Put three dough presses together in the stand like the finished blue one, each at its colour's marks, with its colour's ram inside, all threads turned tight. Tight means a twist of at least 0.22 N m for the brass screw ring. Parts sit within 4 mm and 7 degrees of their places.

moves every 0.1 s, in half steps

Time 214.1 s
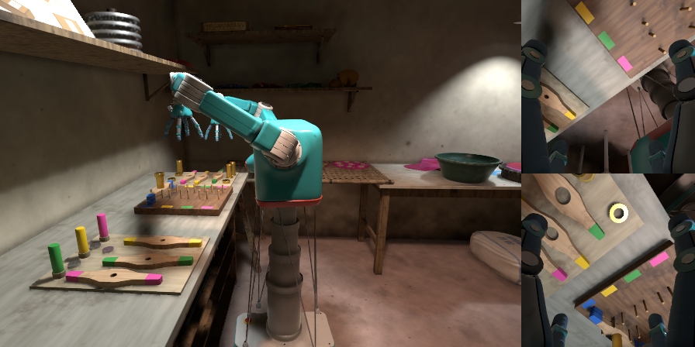C515 R440558672501600500500500400126t500427623i572500623m500572623r428500623e505522699 L421538554499600500500500600126t500573623i573500623m500427623r427500623e448498488

R502498499 L502498499
R502492499 L502492499e495504498
R502476499e500484500 L502476499e489502500
R502462499e498474501 L503462501e488494502
R502458499e496470501 L502458499e488488502
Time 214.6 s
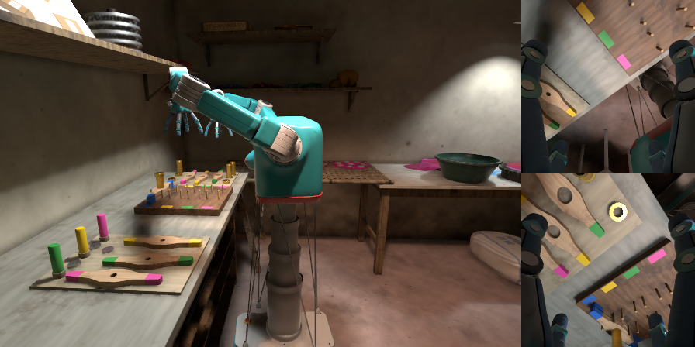C515 R440552672501600500500500400126t500427623i572500623m500572623r428500623e504519699 L421533554499600500500500600126t500573623i573500623m500427623r427500623e447497488

R503466501e499470503 L502466499e487488500
R500482500e501482502 L500482500e490500501
Re500496500 Le494508502
hold
hold
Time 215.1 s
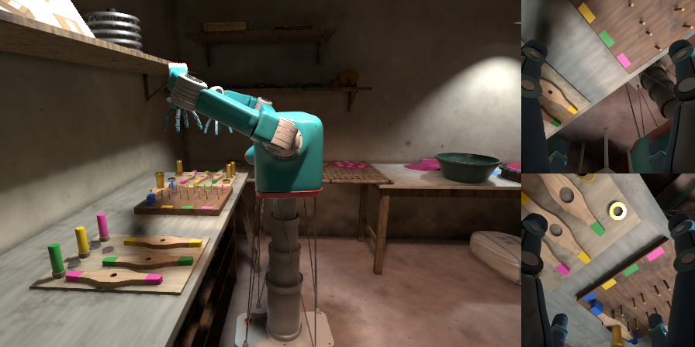C515 R440549672501600500500500400126t500427623i572500623m500572623r428500623e504515700 L420530554499600500500500600126t500573623i573500623m500427623r427500623e445497489

L504496501
Lt500498500i498500500m500502500r502500500
L499506485500498500500t500490500i490500500m500510500r510500500e500498483
L494520466500494500500t500488500i488500500m500512500r512500500e501494461
L490534442500490500500t500490500i489500500m500511500r511500500e500504439
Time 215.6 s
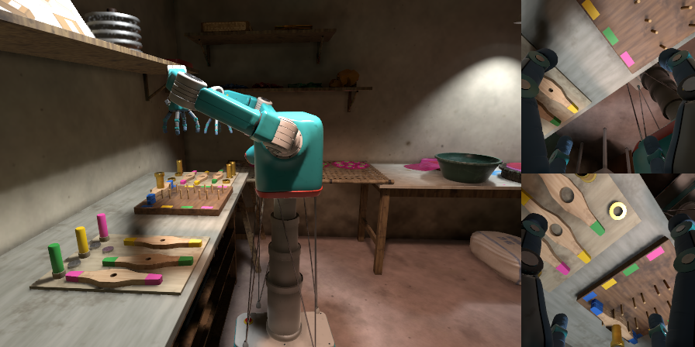C515 R440549672501600500500500400126t500427623i572500623m500572623r428500623e504515700 L420533549499600500497500600111t500562623i562500624m500438624r438500624e445496485

L488546424500488500500t500493500i495500500m500505500r505500500e498518422
L486552416500486500500t500494500i496500500m500504500r504500500
L485552414500486500500t500497500i499500500m500501500r501500500
L486552416500486500500t500498501i487500501m500513501r513500501
L486554416500486500500t500501500i497500500m500503500r503500500
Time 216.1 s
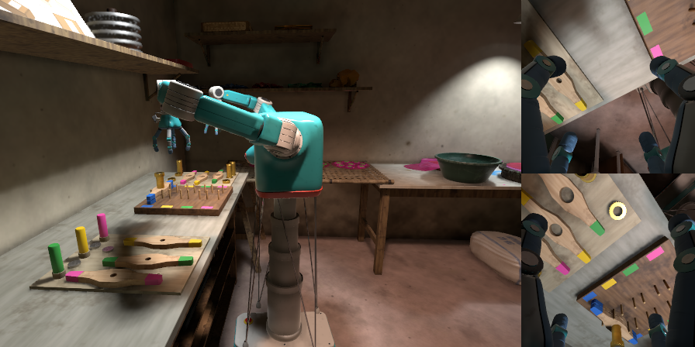C515 R440549672501600500500500400126t500427623i572500623m500572623r428500623e504515700 L415548526499600500484500599095t500555624i553500624m500447624r447500624e446503463

L485554414500486500500t500496500i491500500m500509500r509500500
L485552414500486500500t500502499i503500499m500497499r497500499
L486552416500488500500t500500499
L486554416500488500500
L485552414500486500500
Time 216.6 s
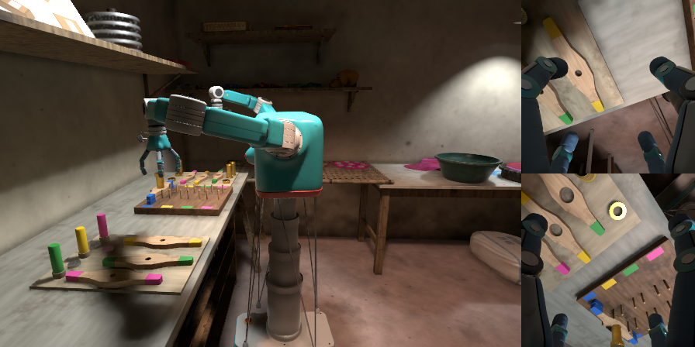C515 R440549672501600500500500400126t500427623i572500623m500572623r428500623e504515700 L411564502499600500471499596096t500555623i554500623m500446623r446500623e452512444

L486552416500486500500
L487552415500486500500i501500500m500499500r499500500
L486552416498486501500
L486552416500486500500
L485554414500486500500
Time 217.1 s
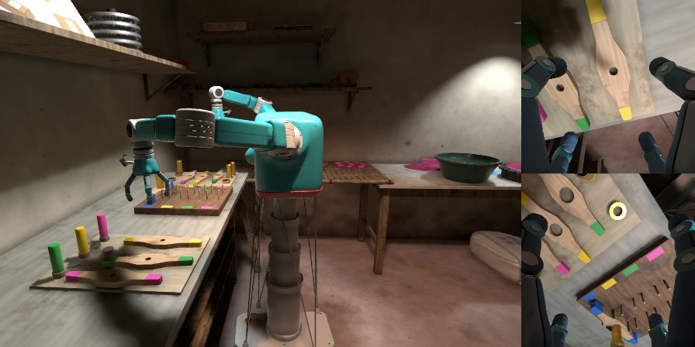C515 R440549672501600500500500400126t500427623i572500623m500572623r428500623e504515700 L406579479500600501458499591096t500555623i555500623m500445623r445500623e460519431

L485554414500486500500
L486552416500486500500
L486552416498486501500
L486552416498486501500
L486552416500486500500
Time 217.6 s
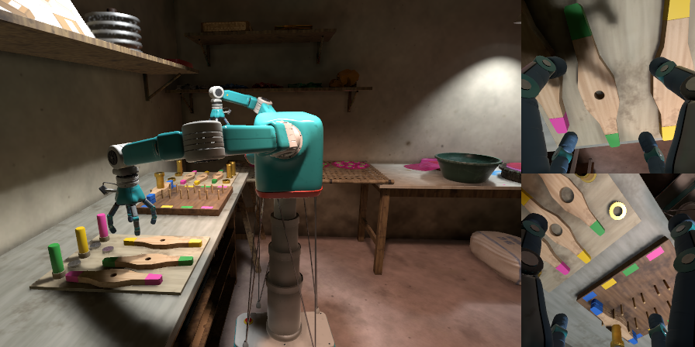C515 R440549672501600500500500400126t500427623i572500623m500572623r428500623e504515700 L402594455500600500447500585096t500555623i555500623m500445623r445500623e466526425

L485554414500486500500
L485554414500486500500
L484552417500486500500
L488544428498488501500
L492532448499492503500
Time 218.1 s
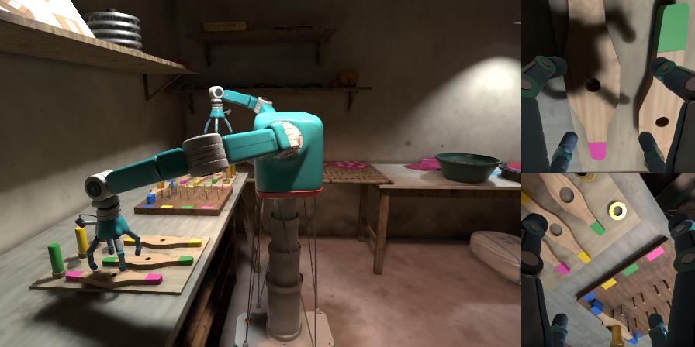C515 R440549672501600500500500400126t500427623i572500623m500572623r428500623e504515700 L398609433500600500437500577096t500555623i555500623m500445623r445500623e467534423

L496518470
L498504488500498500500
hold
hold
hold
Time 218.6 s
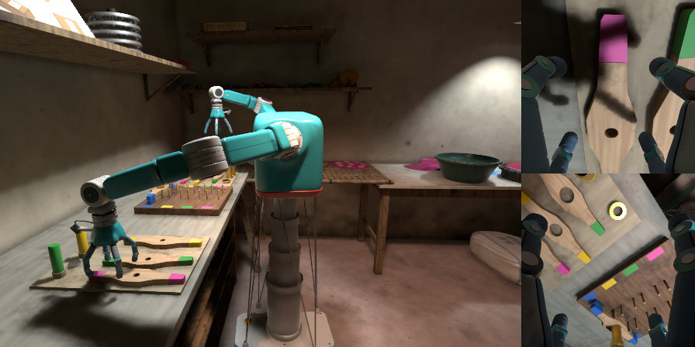C515 R440549672501600500500500400126t500427623i572500623m500572623r428500623e504515700 L397610431500600500435500576096t500555623i555500623m500445623r445500623e466536424

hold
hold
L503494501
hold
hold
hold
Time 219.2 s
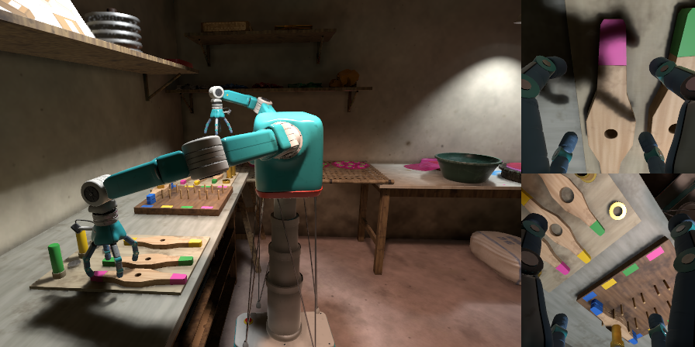C515 R440549672501600500500500400126t500427623i572500623m500572623r428500623e504515700 L397610431500600500435500576096t500555623i555500623m500445623r445500623e467536424

L516498499
L535498498
L556498497
L568498500
L559498500
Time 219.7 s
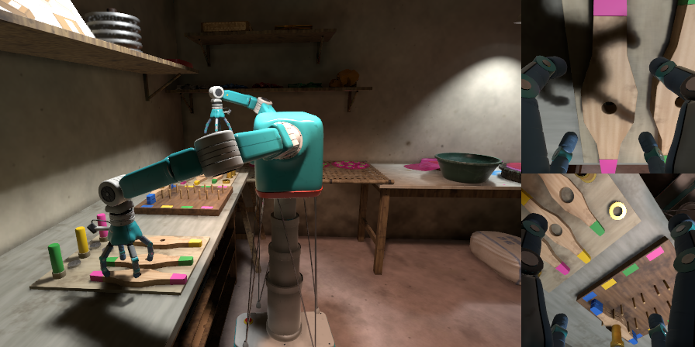C515 R440549672501600500500500400126t500427623i572500623m500572623r428500623e504515700 L410610431500600500435500576096t500555623i555500623m500445623r445500623e475532418

L542498498e531478485
L521498499e514488493
L506496500e504496499
hold
hold
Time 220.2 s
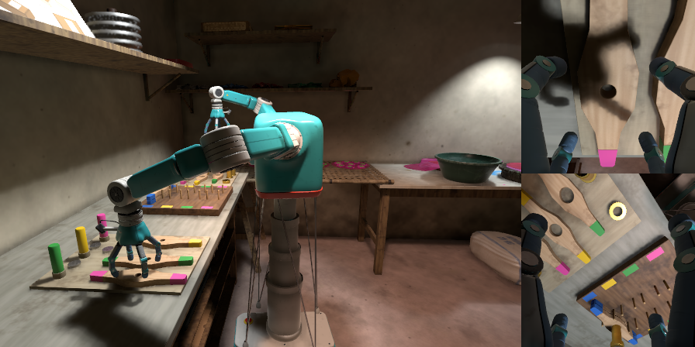C515 R440549672501600500500500400126t500427623i572500623m500572623r428500623e504515700 L414610430500600500436500576096t500555623i555500623m500445623r445500623e479530416

hold
hold
L500516500t500497500i497500500m500503500r503500500
L501534502t500493500i490500500m500510500r510500500
L503540501t500498500i497500500m500503500r503500500
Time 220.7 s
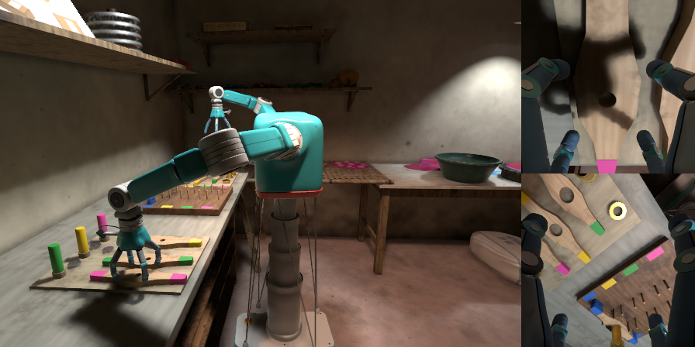C515 R440549672501600500500500400126t500427623i572500623m500572623r428500623e504515700 L413615431500600500436500576087t500550623i550500623m500450623r450500623e478531416

L502536499t500501500i501500500m500499500r499500500
L502520499
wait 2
Lt500495500i496500500m500504500r504500500
Lt500493500i494500500m500506500r506500500
Lt500493500i490500500m500510500r510500500
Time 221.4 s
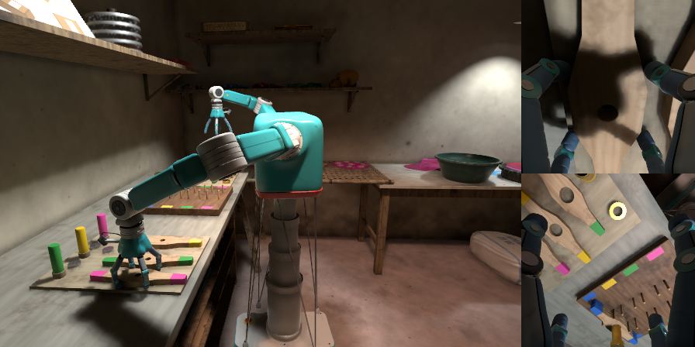C515 R440549672501600500500500400126t500427623i572500623m500572623r428500623e504515700 L414619431500600500436500576085t500549623i549500623m500451623r451500623e477534416

Lt500499500i497500500m500503500r503500500
Lt500504500i501500500r505500500
Lt500494500i487500499m500513499r513500499
Lt500483498i472500494m500527494r527500494
Lt500475495i462500488m500537488r537500488
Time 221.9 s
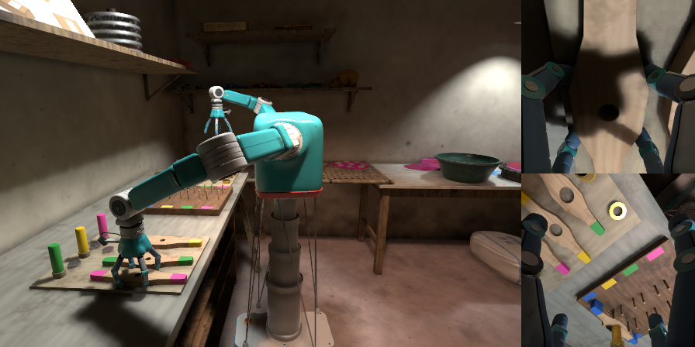C515 R440549672501600500500500400126t500427623i572500623m500572623r428500623e504515700 L414619431500600500435500576077t500546623i545500623m500456623r456500623e477534416

hold
Li464500489
L500492500m500535489
L501472502
L501446510500502500500i465500489
L506432536500508500500
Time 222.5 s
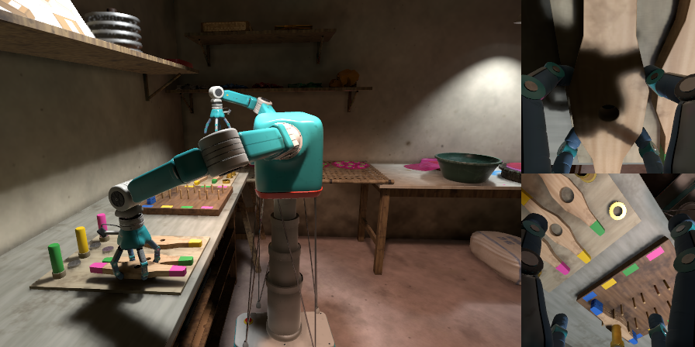C515 R440549672501600500500500400126t500427623i572500623m500572623r428500623e504515700 L414612432500600500437500577076t500546623i545500623m500456623r456500623e478531416

L510432566500514500500
L511448587500520500500
L514466601500522500500t500478496i465500490m499534490r535500489
L515476605500524500500
L515476605500524500500
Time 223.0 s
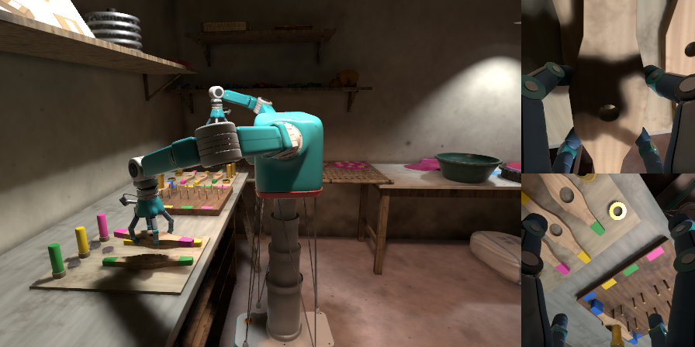C515 R440549672501600500500500400126t500427623i572500623m500572623r428500623e504515700 L417601458500600500453500588076t500546623i545500623m500456623r456500623e475527418

L515476605500524500500e459496527
L516476607502524499500e452498534
L514476607502524499500e450498539
L514476601500522500500
L512480583500518500500
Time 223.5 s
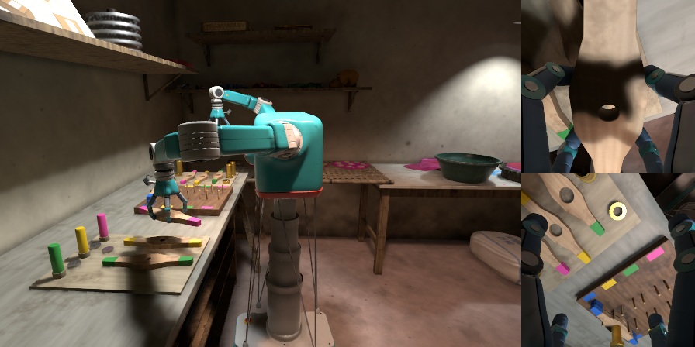C515 R440549672501600500500500400126t500427623i572500623m500572623r428500623e504515700 L421595487500600499474500597076t500546623i545500623m500456623r456500623e463527427

L508484561503514501500
L507492532
L503494509500502500500
hold
Lm499534490
Lm499534490
Lm499534490
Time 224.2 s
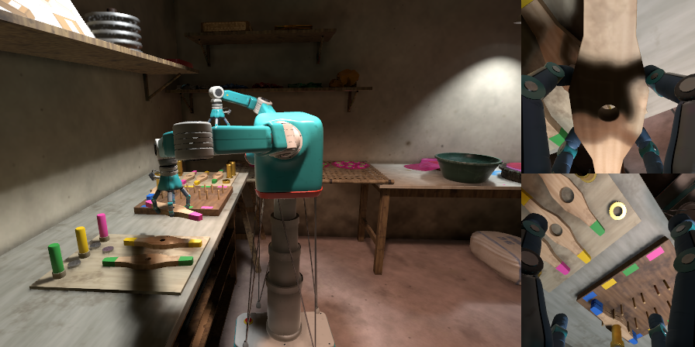C515 R440549672501600500500500400126t500427623i572500623m500572623r428500623e504515700 L422594493500600500478500598076t500546623i545500623m500456623r456500623e458527432

L502498499m499534490
Lm498534490
Lm498534490
Lm498534490
Lm498534490
Lm498534490
Lm498534490 B500500497
Lm498534490 B498500488
Lm498534490 B496500473
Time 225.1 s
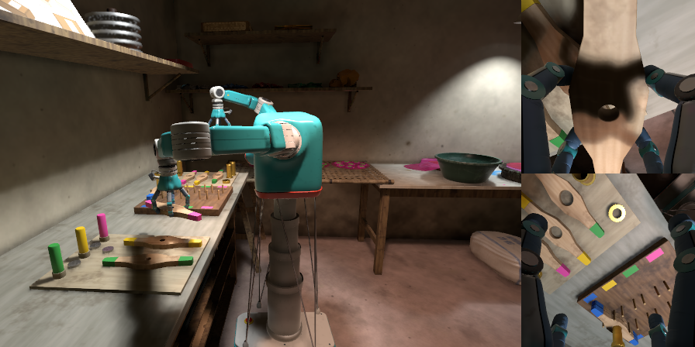C515 R443549674501600500498500400126t500427623i572500623m500572623r428500623e506515700 L420594494500600500480500598076t500546623i545500623m500456623r456500623e457527432

R507496502 Lm498534490 B494500460
R507496502 L503496501m498534490 B493498450
R503498501 L499498503i465499490m498534490 B491497440
Li465499490m498534490r535499489 B490496430
R504498501 Li465499490m498534490r535499489 B490495423
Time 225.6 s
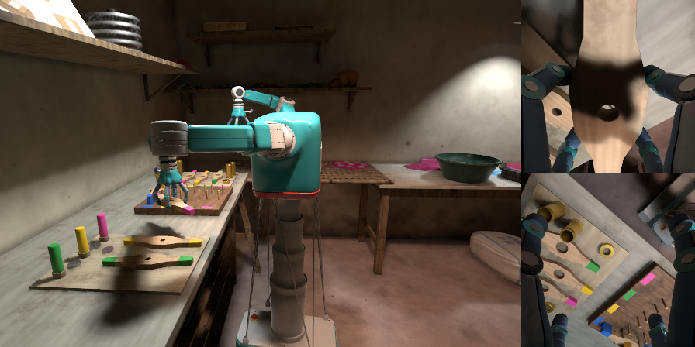C515 R473549685501600500478500402126t500427623i572500623m500572623r428500623e537515698 L415594514500600500500500600076t500546623i545500623m500456623r456500623e440527444

Li465499490m498534490r535499489 B490493419
Li465499490m498534490r535499489 B489491418
Li465499490m498534490r535499489 B490489418
Li465499490m498534490r535499489 B491487421
Li465499490m497534490r535499489 B493485429
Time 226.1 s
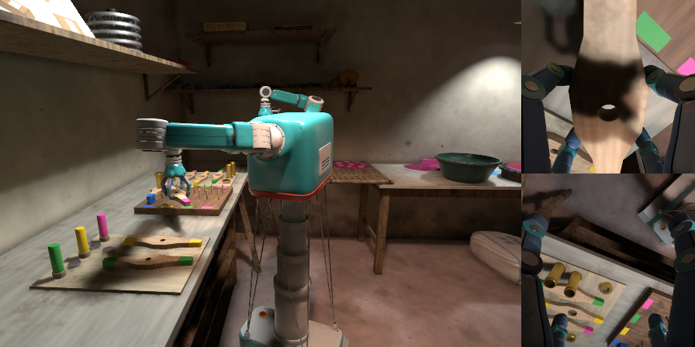C515 R511549691501600500456500410126t500427623i572500623m500572623r428500623e577514688 L414594538500600500524500597076t500546623i545500623m500456623r456500623e421527466

R498498501 Li465499490m497534490r535499489 B495483439
Li465499490m497534490r535499489 B498482452
R498498501 Li465499490m497534490r535499489 B500480468
Li465499490m497534490r535499489
R497498499 L499498498i465499490m497534490r535499489
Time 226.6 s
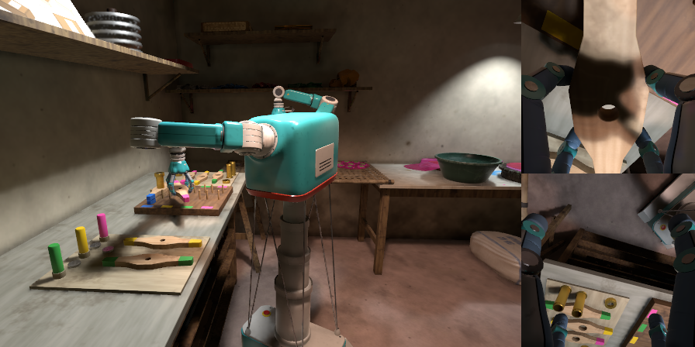C515 R527549692501600500446500416126t500427623i572500623m500572623r428500623e595515679 L414594551500600500535500594076t500546623i545500623m500456623r456500623e412527479

Li465499490m497534490r535499489
Li465499490m497534490r535499489
Li465499490m497534490r535499489
R498498501 Li465499490m497534490r535499489
L501496497i465499490m497534490r535499489
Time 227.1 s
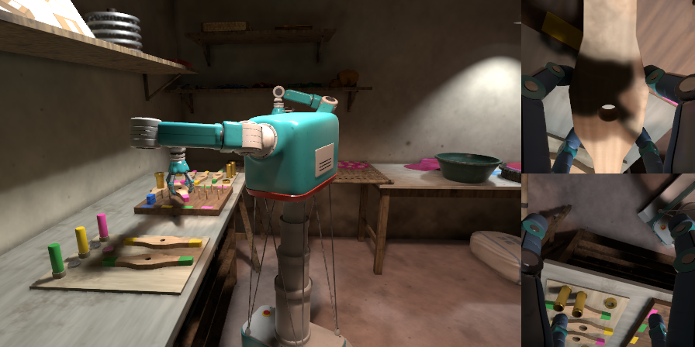C515 R527549691501600500446500416126t500427623i572500623m500572623r428500623e595515680 L414594551500600500535500594076t500546623i545500623m500456623r456500623e412527479

Li465499490m497534490r535499489
L502496499i465499490m497534490r535499489
Li465499490m497534490r535499489
L506498506500504500500i465499490m497534490r535499489 B500500500
L522498526500510500500i465499490m497534490r535499489
